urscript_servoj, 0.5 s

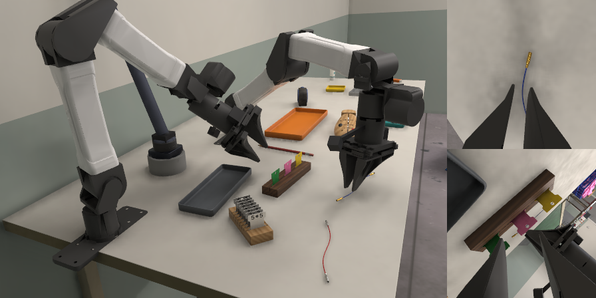R joints 70 -4 134 9 129 79, 258 26 72, 77 25 -59, 14 83 54, 40. L joints 28 58 41 81 86 90, 471 18 27, -3 -6 -100, -89 46 0, 17. Camera 589 -733 409, -46 81 -37, 88 47 -7
servoj([1.2198, -0.0621, 2.3374, 0.1604, 2.2551, 1.3770]) # right
rq_move(118) # right
servoj([0.4898, 1.0096, 0.7129, 1.4175, 1.5009, 1.5771]) # left
rq_move(196) # left

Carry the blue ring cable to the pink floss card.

servoj([0.4953, 1.0111, 0.7677, 1.3751, 1.5004, 1.5882]) # left
